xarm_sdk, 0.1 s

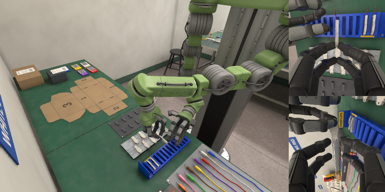R 508 43 96, 95 24 -20, -21 0 -98, 21, tips 18 -19 146, 18 18 146, -18 19 146, -18 -19 146. L 543 -25 98, -20 19 -96, 98 -2 -20, 1, tips 18 8 146, 18 -9 146, -18 -5 146, -18 5 146. Base. Camera 897 277 636, -55 -60 -59, -75 66 2
right.set_servo_cartesian([507.8, 43.3, 96.3, -101.6, 2.9, -76.3])
right.set_gripper_position(142)
right.move_thumb(18.0, -18.6, 146.3)
right.move_index(18.4, 18.4, 146.2)
right.move_middle(-18.4, 19.0, 146.4)
right.move_ring(-18.4, -18.7, 146.3)
left.set_servo_cartesian([542.8, -25.1, 98.4, -168.0, -10.6, 86.5])
left.set_gripper_position(4)
left.move_thumb(18.4, 7.6, 146.4)
left.move_index(18.4, -9.0, 146.4)
left.move_middle(-18.4, -5.4, 145.6)
left.move_ring(-18.4, 5.5, 145.6)
base.move(0.0, 0.0, 0.0)

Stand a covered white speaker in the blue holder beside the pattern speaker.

right.set_servo_cartesian([469.9, 12.1, 98.8, -101.5, 2.8, -76.3])
right.set_gripper_position(140)
right.move_thumb(18.0, -18.7, 146.3)
right.move_index(18.4, 18.6, 146.2)
right.move_middle(-18.4, 18.9, 145.8)
right.move_ring(-18.4, -18.8, 146.1)
left.set_servo_cartesian([545.5, -18.5, 96.6, -169.2, -9.9, 86.7])
left.set_gripper_position(0)
left.move_thumb(18.4, -4.5, 140.6)
left.move_index(18.4, 8.3, 138.6)
left.move_middle(-18.4, 8.6, 138.4)
left.move_ring(-18.4, -8.6, 138.4)
base.move(0.1, 0.0, 0.0)
